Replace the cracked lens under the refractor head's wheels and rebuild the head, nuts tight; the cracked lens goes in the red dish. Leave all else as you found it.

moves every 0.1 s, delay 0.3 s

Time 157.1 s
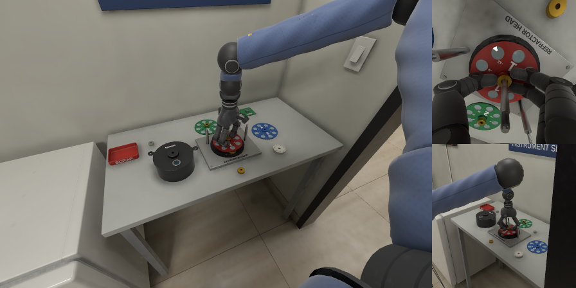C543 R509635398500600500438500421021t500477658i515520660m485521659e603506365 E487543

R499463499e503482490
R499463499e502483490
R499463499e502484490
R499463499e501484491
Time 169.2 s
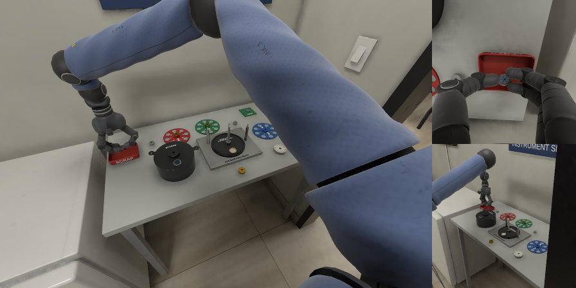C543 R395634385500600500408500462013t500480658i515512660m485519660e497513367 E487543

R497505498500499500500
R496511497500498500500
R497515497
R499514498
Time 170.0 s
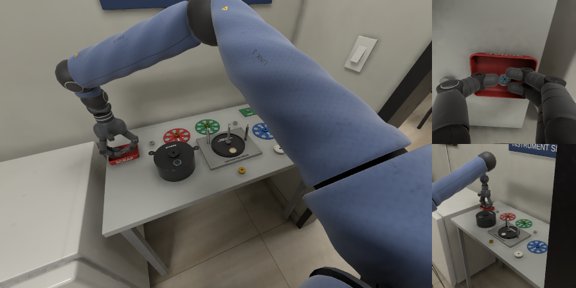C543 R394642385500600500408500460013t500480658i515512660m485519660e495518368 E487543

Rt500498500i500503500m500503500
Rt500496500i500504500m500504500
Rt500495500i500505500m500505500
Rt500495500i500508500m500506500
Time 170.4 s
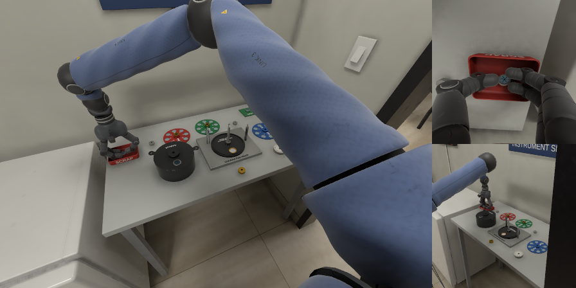C543 R394642385500600500408500460014t500479658i515512660m485519660e495518369 E487543

Rt500495501i500507500m500507501
Rt500495502m500508502
Rt500494502i500504501m500509502
hold
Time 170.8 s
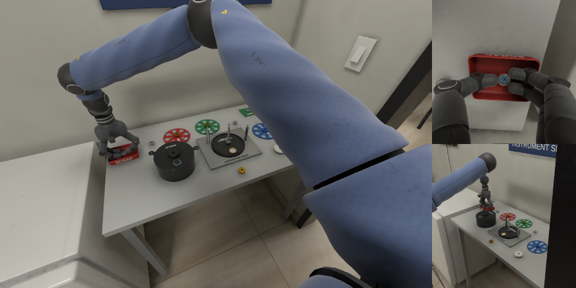C543 R394642385500600500408500460019t500477657i515519659m485520658e495518369 E487543

R500499499t500493503i500504502m500509503
R500498499m500509503
Rt500493503i500504501m500509503
hold
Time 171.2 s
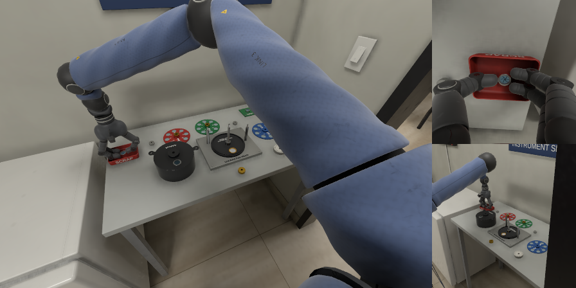C543 R394642385500600500408500460023t500476658i515521660m485522659e495518369 E487543

Rt500494502m500508503
hold
Rm500506503
R500500499t500498501m500502502
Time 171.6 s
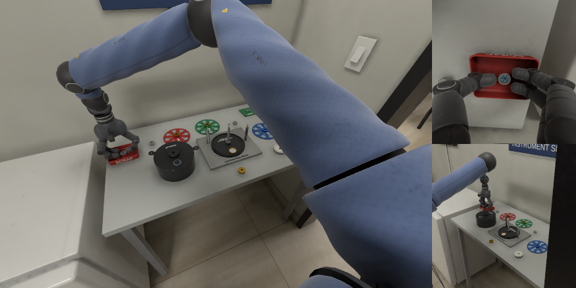C543 R394641385500600500408500460028t500474659i515524660m485526660e495518369 E487543

R500491499t500499501m500500501
R501479499t500499500m500499500e501486496
R507464503t500501499m500498498
R516457508
R528465515
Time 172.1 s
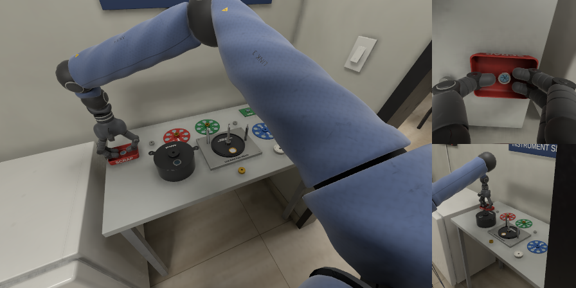C543 R394639385500600500408500460031t500472660i515525661m485527662e496514367 E487543

R539478523e534486507
R545490527e537491509
R546497527e537496510
R546501526e536500510
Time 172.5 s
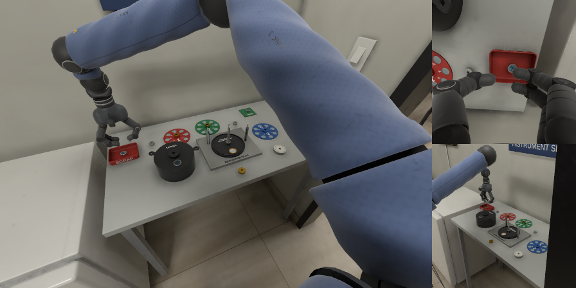C543 R403624390500600500408500460029t500473659i515525661m485525660e508505369 E487543

R546503526e536502509
R546504527e535503508
R545505526e533503507
R545505526e532503506
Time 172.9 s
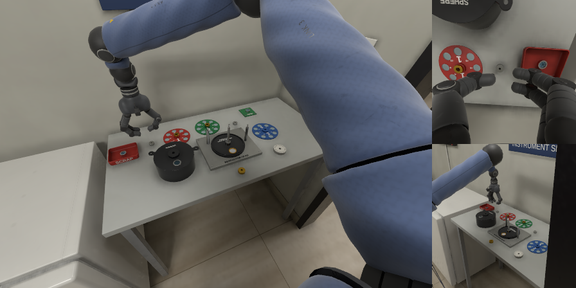C543 R423623402500600500408499460029t500473659i515525661m485525660e526503373 E487543

R545504526
R546505526
R545505526
R546505526e527503502
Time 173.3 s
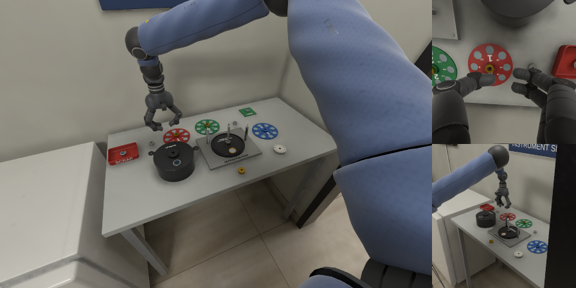C543 R446626416499600500408499460029t500473659i515525661m485525660e542503375 E487543

R545504526
R545503526
R545504526
R546505526e522504500
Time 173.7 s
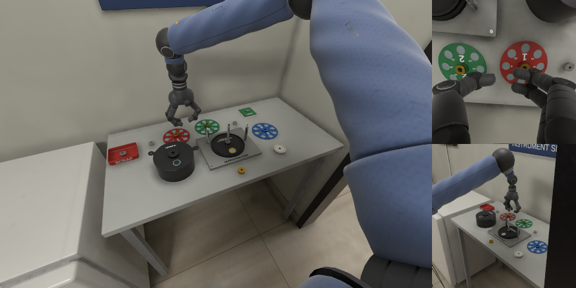C543 R464628426499600500408499460029t500473659i515525661m485525660e556505375 E487543

R545505526e524512502
R545504526e527521505
R546504526
R546504526501501499500
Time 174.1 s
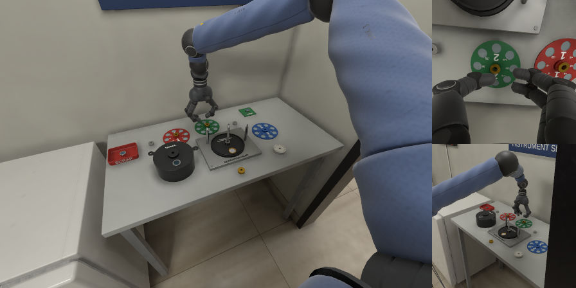C543 R484631438499600499408499460029t500473659i515525661m485525660e568507375 E487543

R545504526
R544504526e512508500
R545504526e513514502
R545504526e515522504
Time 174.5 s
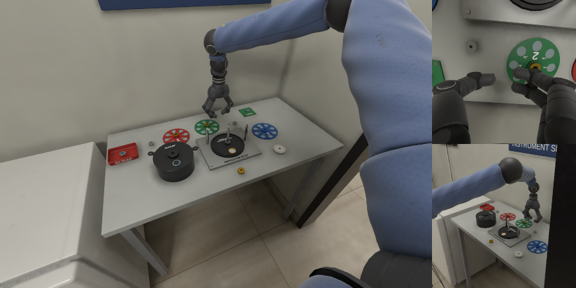C543 R504634450500600500408499461029t500473659i515525661m485525660e578513376 E487543

R546505526
R544504525
R542503523
R533501519
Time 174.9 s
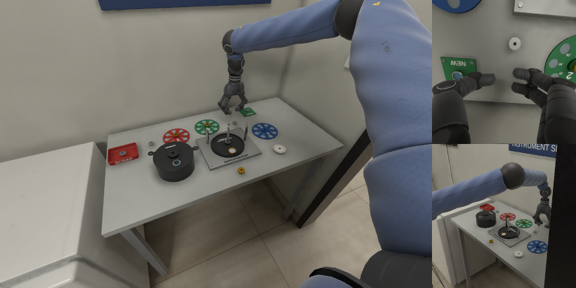C543 R524636462500600500408499461029t500473659i515525661m485525660e586518376 E487543

R522500513
R511499506
R504499501
hold
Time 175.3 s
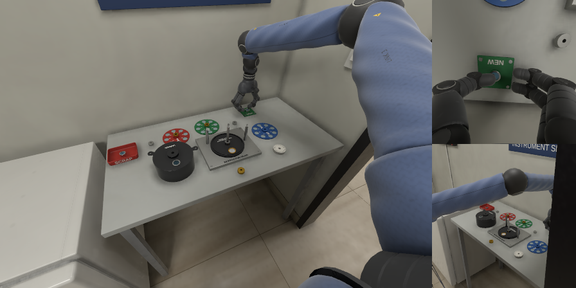C543 R541638472499600500408499461029t500473659i515525661m485525660e588522376 E487543

R500498499
hold
hold
R499504498i500499499
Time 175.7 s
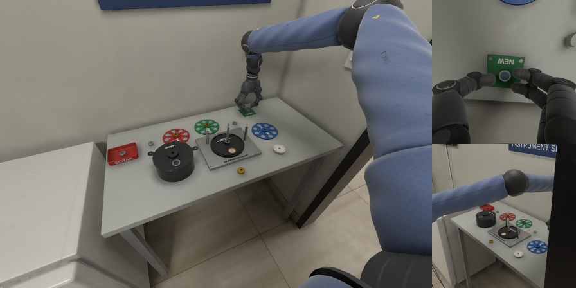C543 R543638473500600500408500461029t500473659i515525661m485525660e588522376 E487543

R499509498t500502499i500497499m500498499
R499511498t500499500i500499500m500500501
R499508499t500502499i500498499m500498499
R499503499500500500500t500501500i500501500m500499500
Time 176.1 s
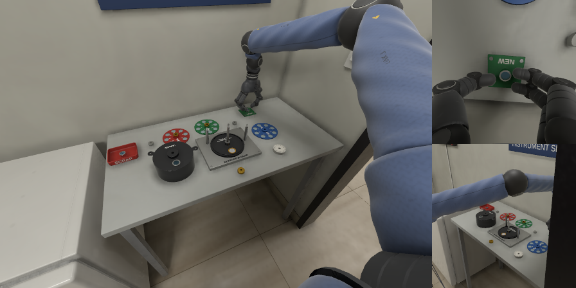C543 R543640473500600500408500461029t500473659i515524660m485525660e588523376 E487543

R499499498m500499500
Rt500500501
Rt500503501i500496501m500497501
Rt500505500m500495500
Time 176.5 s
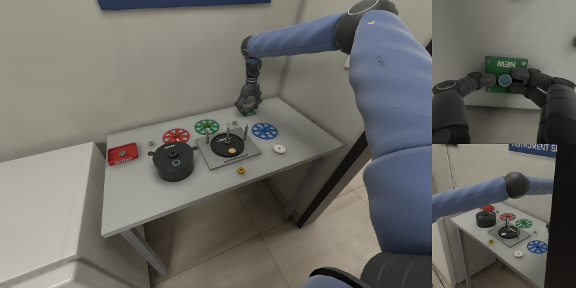C543 R543643473500600500408500461026t500475658i515523660m485524660e588525377 E487543

Rt500505500i500495500m500495500
Rt500504500i500495500m500495500
R499498499t500498500i500495500m500500499
Ri500495500
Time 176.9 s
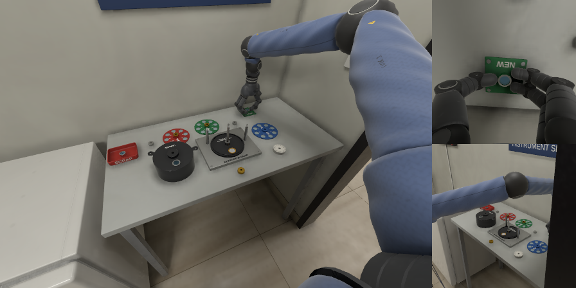C543 R543643473500600500408500461020t500478659i515520661m485521660e588525377 E487543

Ri500494500m500501500
Rt500502499i500499499m500498500
Rt500506498i500499498m500496499
Ri500499498
